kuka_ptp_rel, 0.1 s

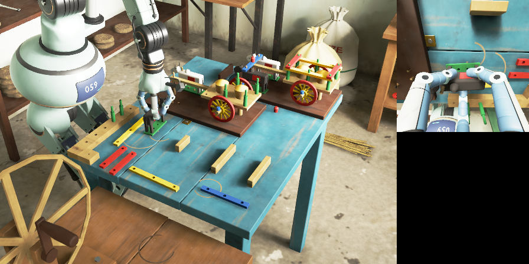R joints 14 25 117 4 29 102, 397 -107 58, 0 -1 -100, -49 -87 0, 29, tips 0 -21 145, 17 6 144, -24 14 146. Torso joints 224. Base. Camera 1123 -1082 849, -41 70 -58, 86 51 -1

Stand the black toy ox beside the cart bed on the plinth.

GRIP(14.0)
SET_middle({middle_x -1.7, middle_y 0.5, middle_z 0.9})
